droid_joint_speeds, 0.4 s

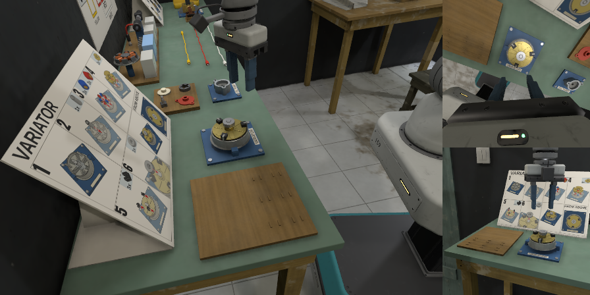R joints 2 14 104 0 63 138, 534 -16 165, -1 0 -100, 65 -76 0, 44. Torso joints 435. Camera 531 534 451, 9 -75 -66, -100 -4 -9

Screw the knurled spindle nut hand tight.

[0.00, -0.02, 0.01, 0.00, 0.00, -0.04, 0.60, 0.000]
